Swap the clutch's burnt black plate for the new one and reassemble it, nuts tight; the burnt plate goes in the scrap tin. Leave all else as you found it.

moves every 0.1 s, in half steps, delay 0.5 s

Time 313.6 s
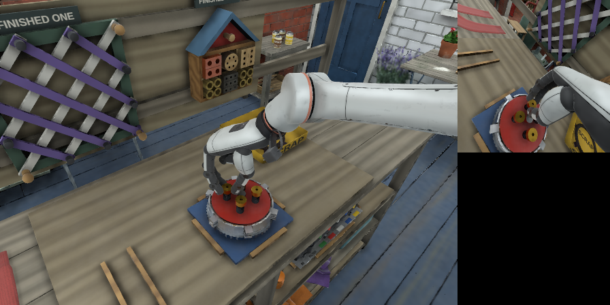C539 R503622370500600498414501552013t516548675i534581677m509585677r486558584l470558576e599533283

R501498498500550497500
R503498500501552498500
R504498498501556498500t515535486r500502499
R504498498501564498500
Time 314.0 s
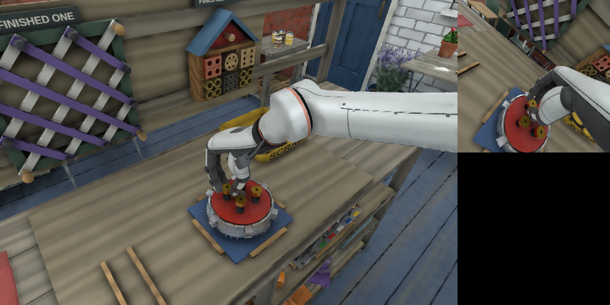C539 R503622370499600499436500577013t516549676i535581677m509585677r486559581l469559573e601532280

R501498498500562497500
R503498497498552499500
R503498497498534499500t516534486i496481493
R504498498498518499500
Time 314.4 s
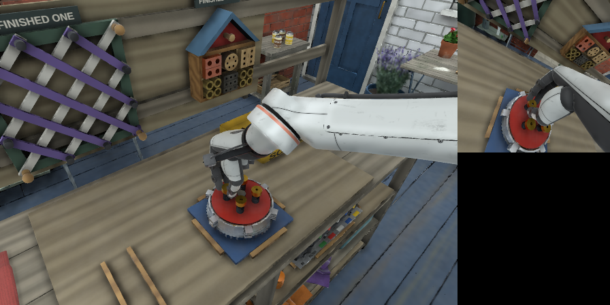C539 R503622370499600499469500595014t517549676i534582678m509585678r486560580l469559573e599532281

R503498500500494500500
hold
hold
hold
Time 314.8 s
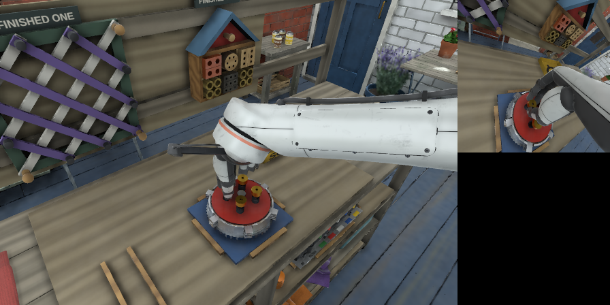C539 R502622370498600500503500600014t517549676i534582678m509585678r486561579l469559573e594533284

hold
R501496498t510522493i497488496m500489495
Rt502504499i500498499m500498499
R501494498t500499500i500501500m500501500
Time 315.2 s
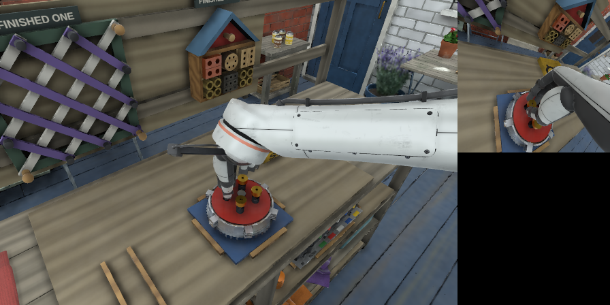C539 R503622370498600500501500600014t519548676i534582678m508585677r486561579l469559573e594533284

R501492498t500499500i500501500m500501500
R503486500500498500500t501498500i499502500m500501500
R503478500500494500500t501498500i499502500m500501500
R506472502500484500500t501494500i499508499m500505499r500498503l501498503
R507472504500472500500t502495500r500498505l501497504
R512478507500458500500t502497500i500505500m500503500r500497510l501496506
R515488510499448502500i500501500l501499507
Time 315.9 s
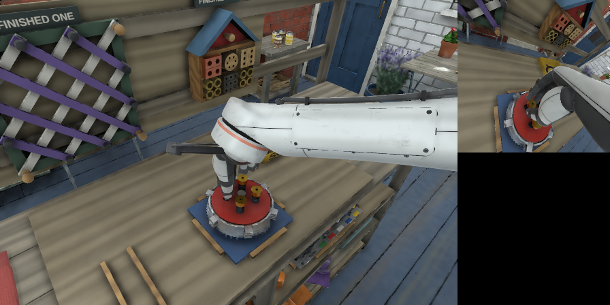C539 R502621370498600500502500600019t518546676i534585679m509588678r486561579l469559573e594533284

R517496511499446502500r500500505l501500505
R517496511500448500500i500499500r500500503l500501504
R515498510500452500500r500500503l500500503
R515498510500454503500
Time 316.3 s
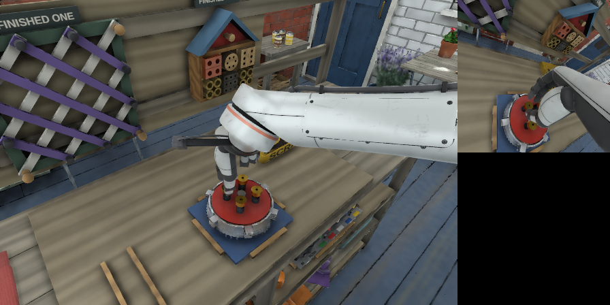C539 R503617371498600500489500599029t519541676i533591678m509592677r486559582l469557575e597533282

R515500510500458503500r500499502
R515498510499458502500
R514498511499456502500
R514498511499454502500
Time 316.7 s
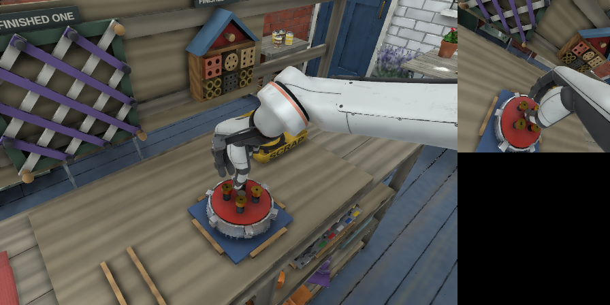C539 R506615373500600499448501585030t521541676i533592678m509592678r486558591l469556583e602532279

R514500511500452500500
R514502511500450500500
R515508510499448502500
R514512509499452502500
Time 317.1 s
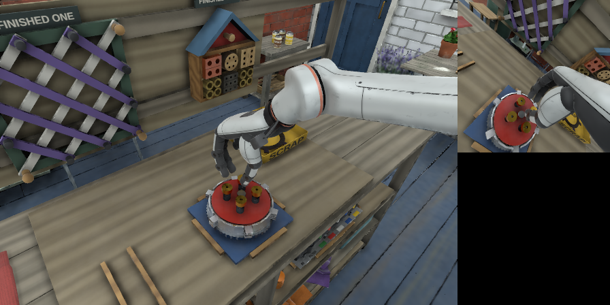C539 R509615375500600499426501567030t521541676i533592678m509592678r486557593l469556584e602532279

R509520505499466502500
R506524502497482500500
R503522500
R503514500498498499500
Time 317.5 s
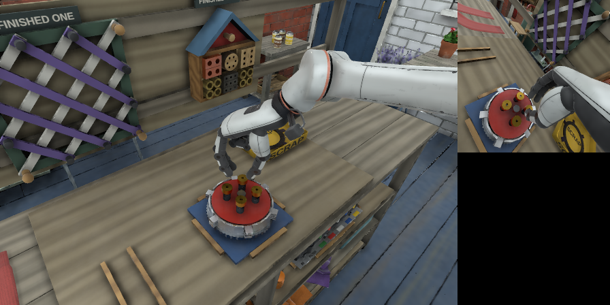C539 R512615378500600500405500531030t521541676i533592678m509592678r486557594l469556584e598533287

hold
hold
hold
R503502500t500502500i500497500m500497500
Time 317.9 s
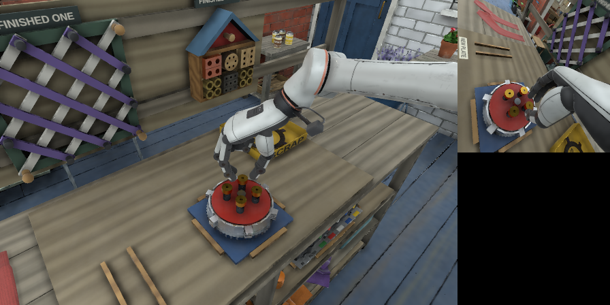C539 R513620379500600500400500509030t521541676i533592678m509592678r486557594l469556584e595534293

R503504500t500504500i500496500m500495500
R503504500i500495500m500495500
R501500498502502501500t500503500i500495500m500495500
R501498498502516501500t500503501i501500500m500495500
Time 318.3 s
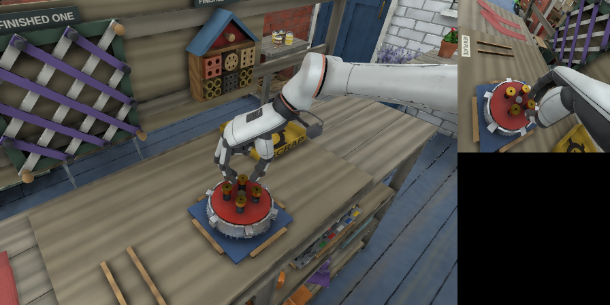C539 R513621379500600499400500509030t521541676i533592678m509592678r486557594l469556584e595534293

R501498498500530500500i500501500m500495500
R503498497500544500500t501504499i499496499m500497499
R503498497501554498500t502518494i498489497m500491495r500500497l501500498
R504500495501554498500t504531488i497483494m499485492r500500496l501501496
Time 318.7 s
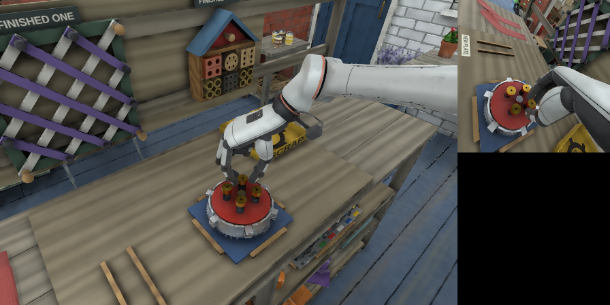C539 R513622379500600499400500510021t521545676i534587678m509587678r486557594l469556584e595534293

R503498497501550498500t504534486i497481493m499482491r500500496
R503498497501546498500t505534487i497480494m499482492r500500496l501501496
R501498496503544500500i497480493r500500496l501501497
R501498496503544500500r500501496l501501497
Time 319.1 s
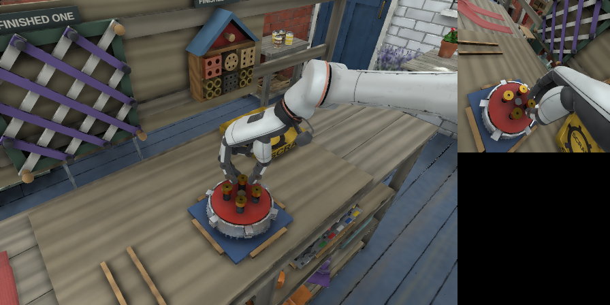C539 R513622379500600499408501540018t521547676i534586678m509585678r486557593l470556584e598533286

R501498496501544498500r500501496l500501497
R501498496500544497500
R501498496501546498500r499501496l500501497
R501498496501548498500
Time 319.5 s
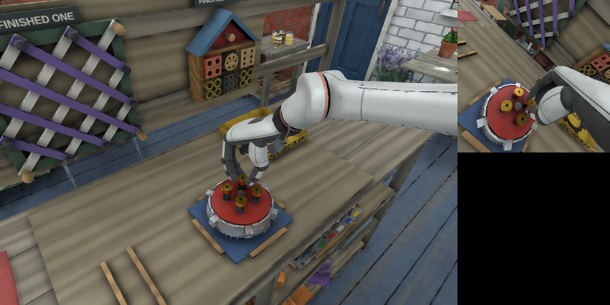C539 R513622379500600499428500570015t521548676i534586678m509584678r486557587l470557579e601532280

R501498496500554497500r499501497l500501497
R500498497500560497500
R500498497501562498500r500502498
R500498497501564498500
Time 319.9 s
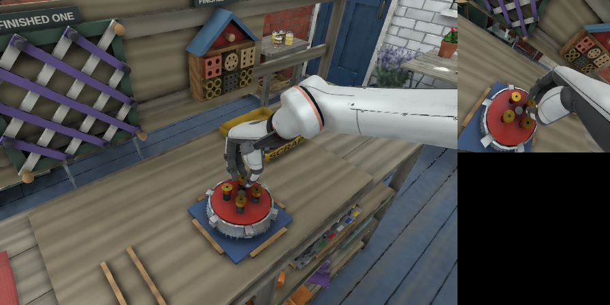C539 R513622379499600499452501588015t521548676i534585678m509584678r486558584l470558576e602532279

R500498497500566497500
R500498497500566497500
R498498499500566497500
R498498499498562499500
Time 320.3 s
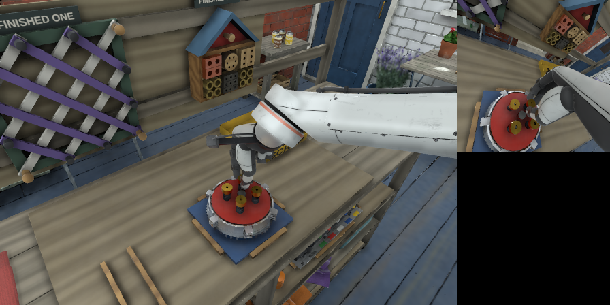C539 R513622378498600500497500600015t521548676i534585678m509584678r486559580l469559572e598533282

R501498498498552499500
R501498498498540499500
R500498500498528499500
R501498498498516499500
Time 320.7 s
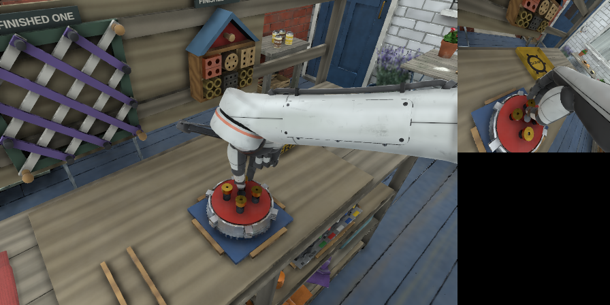C539 R513622378499600501540500592015t521548676i534585678m509584678r486560579l469559572e590534287

R501498498498506499500t506530488i496483494m499485493r499501499
Rt505529489
Rt506530488
Rt506534486i497480493m499483492r500501500
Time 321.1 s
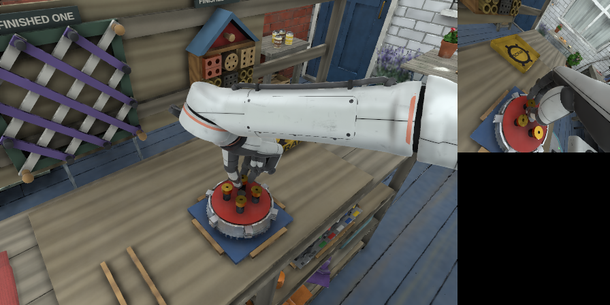C539 R513622378499600501571500570015t520548676i534585678m509584678r486560579l469559572e578538295

Rt504524491i498486495m499488494
Rt501507498i499496499m500496499r500500499
R501496498t500499500i499501500m500501500r500499500
Rt500499500i499501500m500501500
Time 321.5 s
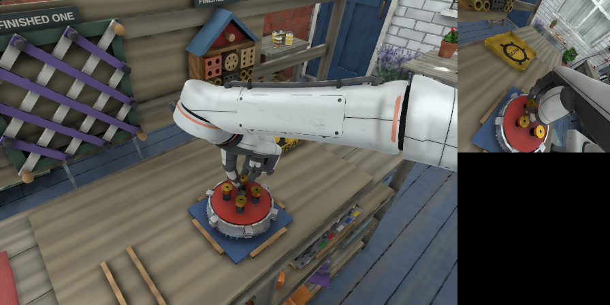C539 R513622378500600500573500568015t521548676i533586678m509584678r485561579l469560572e577538295

R501494498t500498500i500502500m500502500
R501484498500498500500t500498500i500502500r500501500
R503476497500492500500t500495500i500505499m500506499r500499502l500499502
R502472494500478500500i500504499m500506499r500498506l500498505
R502474491501464498500i500502500r500499505l501496506
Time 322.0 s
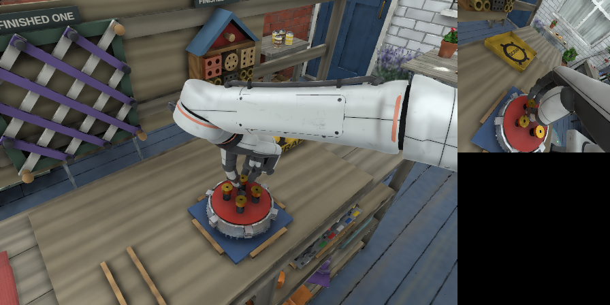C539 R513622378500600500573500568019t521546676i534587679m509585679r486560579l469559572e577538295

R503480487504452498500m500501500r500499509l501498507
R503488484504444498500i500499500r500499506
R501494483503440500500r500499507l500501504
R501498483504438501500r500500503l501500502
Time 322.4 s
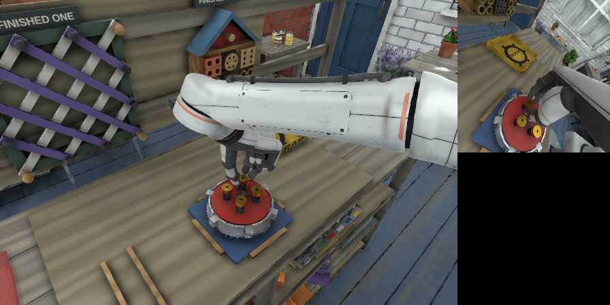C539 R512618378500600500567500574029t521542676i534592678m509591678r486559582l469558574e579537293

R503498481504438501500r500500503l501500502
R504498483504440501500
R504498483505438504500l500499502
R503498481505438504500
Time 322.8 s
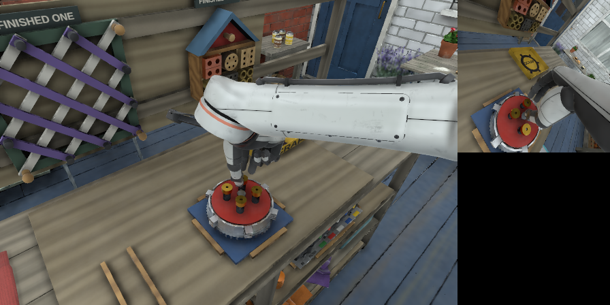C539 R512615375502600502532497595030t521541676i534592678m509592678r486557591l469556582e591533286

R504498483503442503500
R503500484503444503500
R503500487502452504500
R503498490501458506500
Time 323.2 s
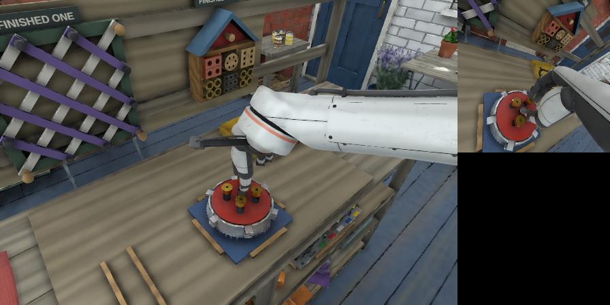C539 R512615371500600505491495599030t521541676i534592678m509592678r486557594l470556584e602532279

R502498491501462506500
R502498491502464504500
R503500490500464503500
R502500491500464503500
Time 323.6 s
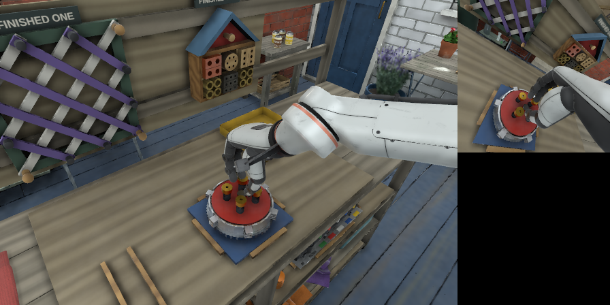C539 R512616368497600508450492586030t521541676i534592678m509592678r486557594l469555585e611533272

R502500491499462504500
R502502491499460504500
R502502491499460504500
R502502491499458504500
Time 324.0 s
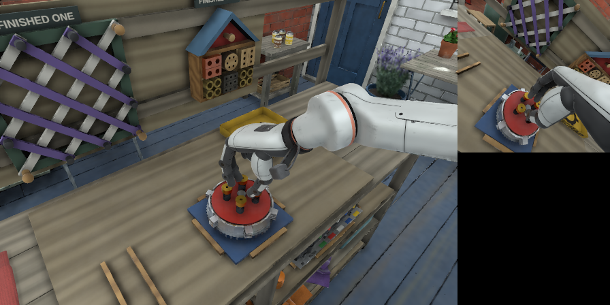C539 R512615365493599508425489565030t521541676i534592678m509592678r486557594l469555585e613534268

R502506491499452504500
R501514493498450506500
R501522496498462506500
R501526498497478503500
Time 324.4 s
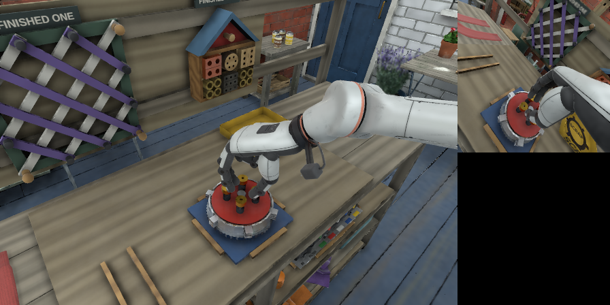C539 R512616363489599506410487541030t521541676i534592678m509592678r486557594l469555585e610533269

R501522498497490500500
R500514500
R500508500
R503504500500498500500
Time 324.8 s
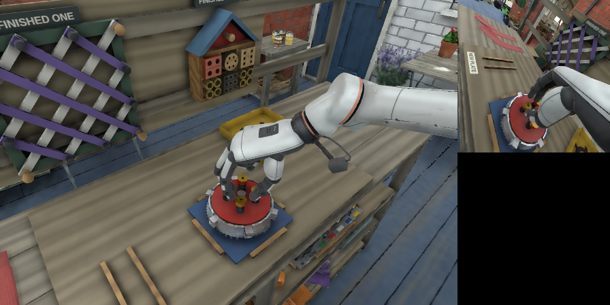C539 R512618361484599502402484509030t521541676i534592678m509592678r486557594l469555585e604532276

hold
hold
Ri500499500m500499500
R501502498t501504500i500495500m500495500
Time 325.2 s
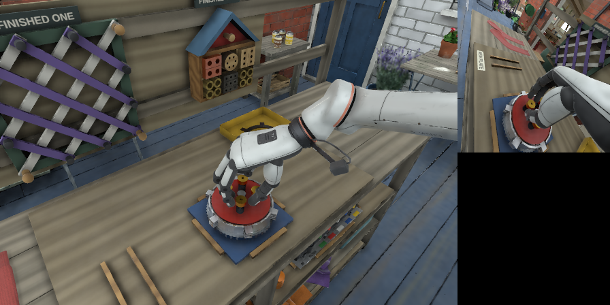C539 R512622361484599501401484505030t521541676i534592678m509592678r486557594l469555585e603532279

hold
R503500500500502500500i500495500m500495500
R503498500500514500500t500503500i500495500m500495500
R501498498500526500500i499500500m500499500
R501500496500538500500t500503501i499500500m500501500
R503500497500548500500t500499500i500497499m500498499
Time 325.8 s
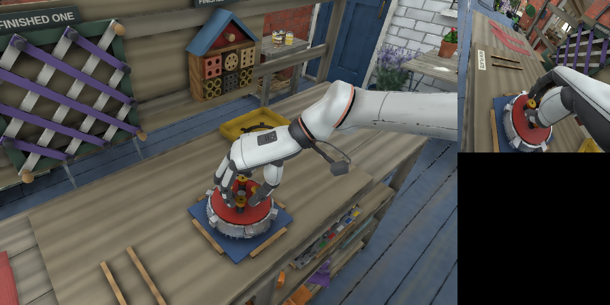C539 R512622361484599501401484504028t521541676i534590678m509591678r486557594l469555585e603532279

R503500497501548498500t502512496i499490497m499491497r500500498l501501498
R503500497503542500500t503525491i498483495m499485494r500500496l501501496
R503500500503538500500t504534486i496481493m498480491r500500496
R504500501501534498500t505533487r500500496l501501496
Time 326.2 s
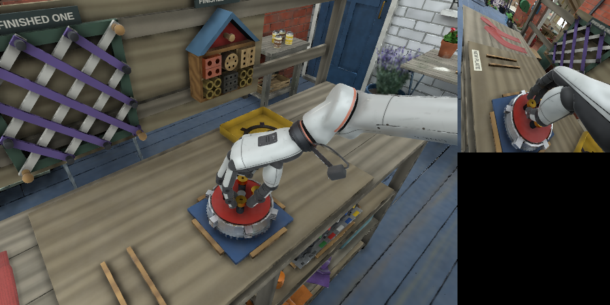C539 R512623361485599502402484513020t521546676i534587679m509586678r486557594l469555585e604532276

R503500503500488500500r500500496l501501496
Rm499480491r500500496
Rt504531488i497482493r500501496l500501497
Rt502532487r499501496l500501497
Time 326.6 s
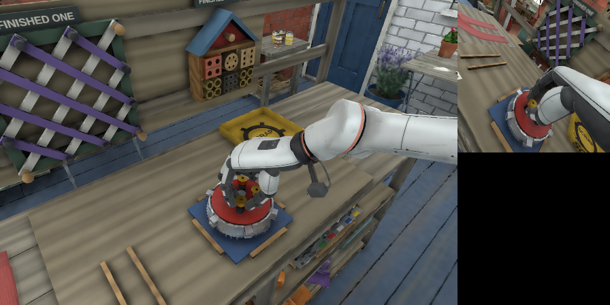C539 R512623360486599507413484548016t520548676i534584678m509587678r486557591l470556582e613534266

hold
R502498501t500518494i498490497m500490496r500500499
Rt500502500i500499500m500499500r501500502l500499502
R503496500t500499500i500501500m500501500
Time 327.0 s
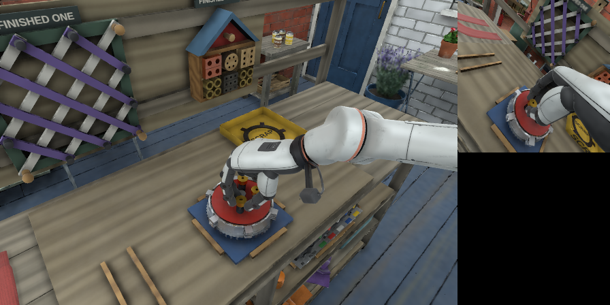C539 R512623360486599507413484546015t523548676i533585678m507585678r486557586l470557577e612533267

Rt500499500i500501500m500502500
R502492501500498500500t500499499i499501499m500502499
R502482501500496500500t500498499i499502499m500502499
R502476501500488500500t499495500i499505499m500505499r499499503l501500502
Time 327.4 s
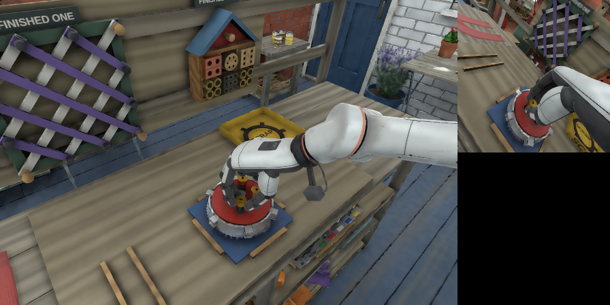C539 R512623360486599507413484546016t523548676i534586678m507585678r486558584l470558575e612533267

R502472501500474500500t499495501m501504500r499500504l500500502
R502480504500462500500t498497501i501503500r499501505l500500504
R501494506499454502500i501500501r500500503
R501508506499456502500r500500503
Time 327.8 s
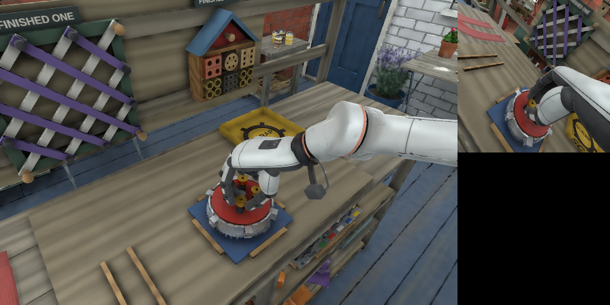C539 R512621360486599507412484545022t523545675i533589678m507588678r487558585l469557577e612533267

R501520506497468500500i500499500r500500503l500500502
R500522503497480500500r500500503
R502520501500490500500l500499502
R503510500
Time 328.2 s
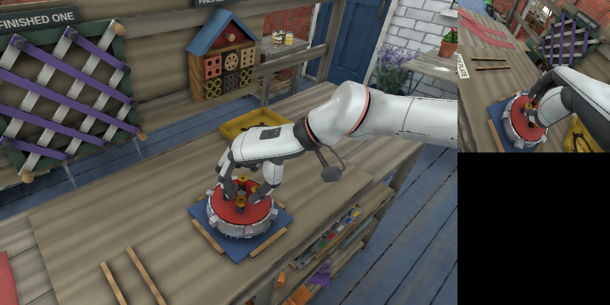C539 R512617361485599504403484520030t522541676i534593678m508592678r486558590l469557581e607533272

R501504498l501499501
R501502498l501499501
hold
hold
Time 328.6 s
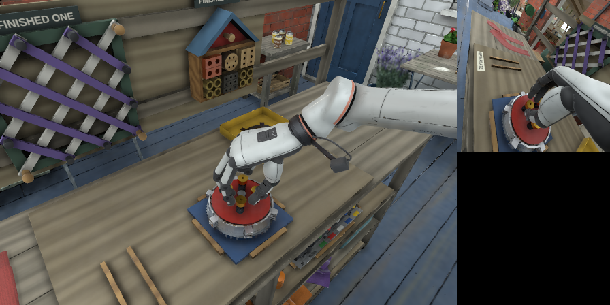C539 R512621361484599500401484503029t521541676i534592678m508592678r486558594l469557583e602532279

hold
R503500500t500504500i500496500m501496500
hold
Rt500504500i500495500m500496500
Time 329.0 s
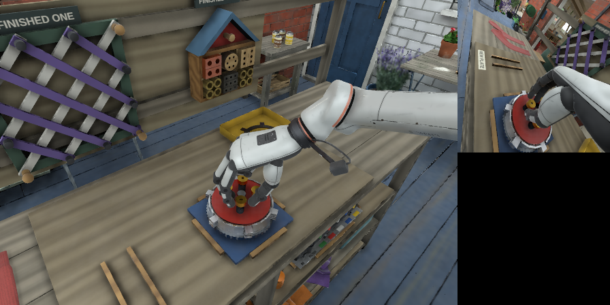C539 R512622361484599501401484503029t521541676i534592678m508592678r486557594l470555584e602532280

R501500498500502500500t500503500i500495500m500495500
R501500498500512500500t500503500i499500500
R503500497500524500500t500499500i500499500m500500499
R503500497500538500500t501512496i499493497m499495497r500500498l500501498
R501500496500548500500t503525491i498486495m499488494r500500496l501500496
R501500496500548500500t504534487i497482494m499484493r500500496l501501496
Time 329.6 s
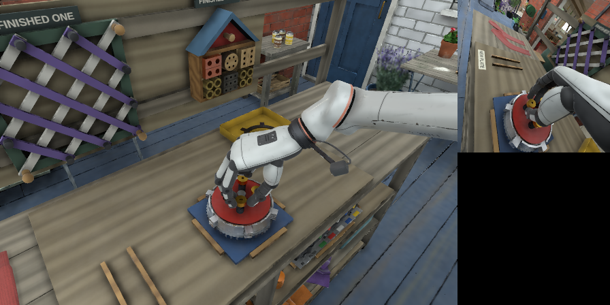C539 R512622361484599501401484503022t522545676i534588678m509588678r486557594l470555585e602532279

R503498497501542498500r500500496l501501496
R501498498503538500500r500500496l501501496
R501498498503534500500i496483494r500500496
R501498498501530498500r499501496l500501497
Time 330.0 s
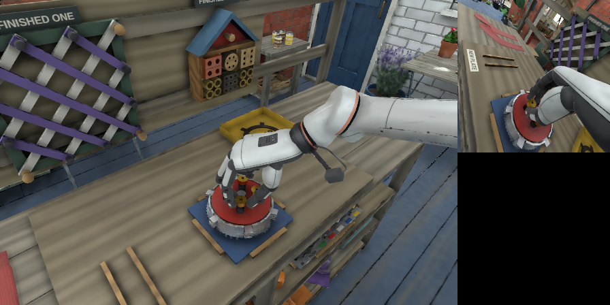C539 R512623361485599503403485520019t521547676i534586678m509587677r486557594l470555584e606532274

R500500500500526500500m499485493r499501496l500501497
R502500501500526500500
R502498501500526500500r500501496l500501497
R500500500501526498500
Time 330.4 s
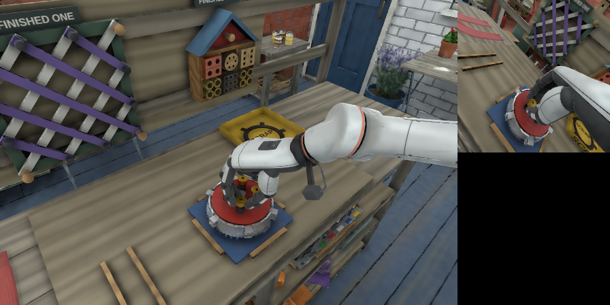C539 R512623361487599508417485553014t520550675i535585678m508585677r486557587l470557578e614534266

R502500501501526498500
R502498501500526500500i497482493r500502498l500501499
R502498501500532500500
R502498501501538498500
